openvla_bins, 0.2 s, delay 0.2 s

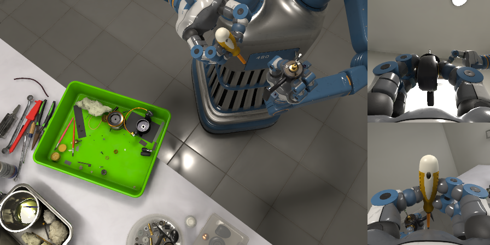R 78 -135 494, 57 75 -34, -69 66 30, 14, tips 0 -19 107, 16 19 109, -15 16 109. L 240 -108 637, -16 -21 -96, -65 -71 26, 22, tips 0 23 115, 15 -22 117, -15 -23 117. Camera 901, 0 -31 -95

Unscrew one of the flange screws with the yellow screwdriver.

148 128 131 125 128 127 1 128 128 128 128 128 128 128 128 128 128 128 128 128 128 128 16 128 128 128 128 128 128 128 128 128
